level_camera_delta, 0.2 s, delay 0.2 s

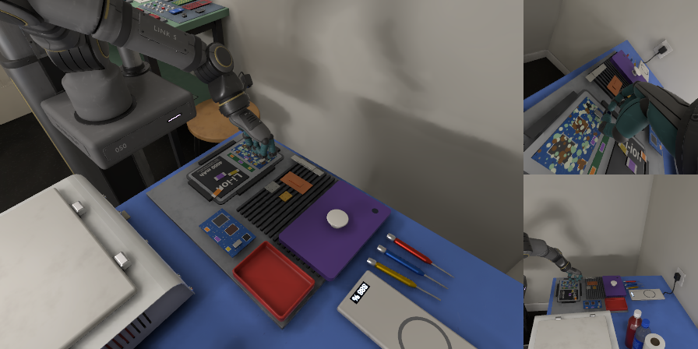R -20 466 513, 0 100 0, 71 0 -70, 3, tips 15 28 91, 16 49 92, 6 38 53. Base. Camera 501, -2 71 70, 100 3 0

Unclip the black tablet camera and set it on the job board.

R420500426500499500497t501509496i501492496m500500500 B500500500
